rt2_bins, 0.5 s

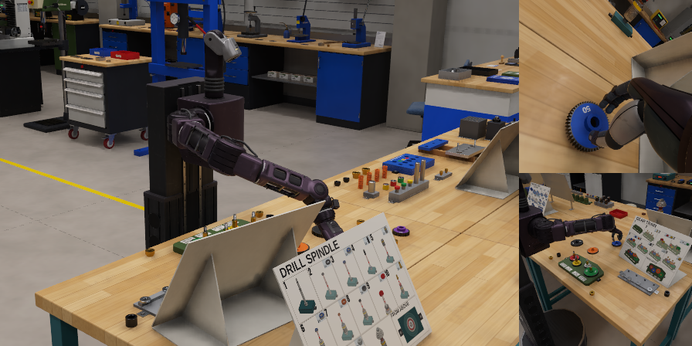R 633 -124 902, 0 0 -100, 97 -23 0, 36, tips 13 15 104, 20 64 105, 6 64 105, -8 34 55, -18 33 50. Base. Camera 1544 -1589 1671, -61 74 -29, 77 64 2

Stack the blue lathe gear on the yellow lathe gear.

0 128 128 114 128 128 128 145 128 126 128 128 128 129 129 128 128 128 128 128 128 128 129 128 128 128
